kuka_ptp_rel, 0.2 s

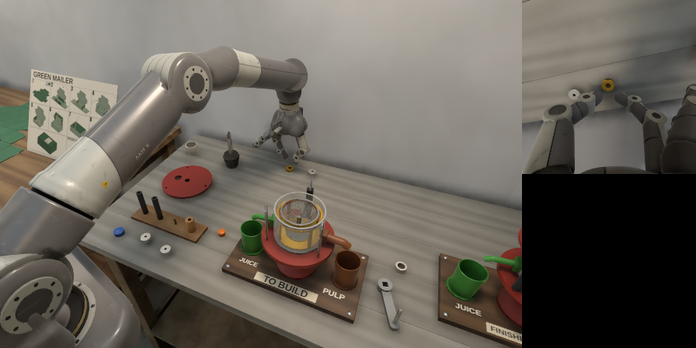R joints -11 64 -12 48 -10 76 -109, 820 81 60, 7 0 -100, 1 100 0, 20, tips 0 -23 176, 30 125 157, 0 20 178, -30 124 157. Torso joints 704. Base. Camera 98 -404 658, 60 51 -61, 63 -77 -3

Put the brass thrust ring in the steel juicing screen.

PTP_REL {A1 0.00, A2 0.28, A3 0.34, A4 1.40, A5 0.55, A6 -2.08, A7 0.68}
GRIP(20.1)
